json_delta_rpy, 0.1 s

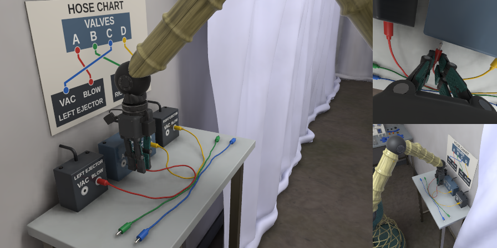R 750 -93 958, 0 1 -100, -6 -100 -1, 12. Camera 305 540 1384, 40 -83 -38, -91 -42 -2

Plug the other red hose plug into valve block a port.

{"arm": {"position": {"x": 2.4, "y": -0.2, "z": -0.1}, "grip": 0.00}}
